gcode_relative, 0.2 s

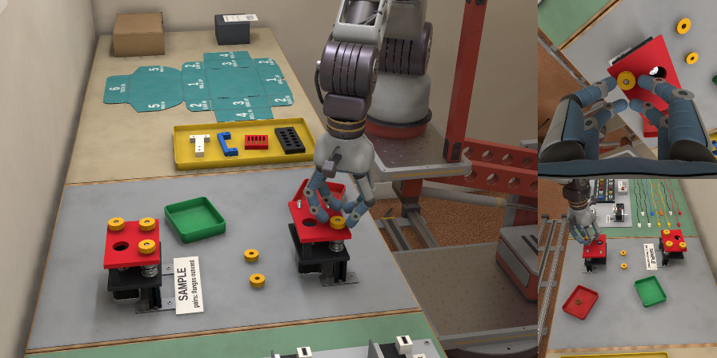R 579 512 919, 0 -1 -100, 86 -51 0, 28, tips 17 -22 145, 18 22 146, -18 10 142, -18 -8 142. Camera 839 1392 1502, -14 -86 -50, -99 16 0

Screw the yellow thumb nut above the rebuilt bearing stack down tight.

G91 G1 X4.7 Y-0.3 Z10.9 A0.0 B0.0 C1.8 S26.1
M100 (index) 0.0 -1.3 0.0
M100 (middle) 0.0 1.5 0.5
M100 (ring) 0.0 -1.5 0.5
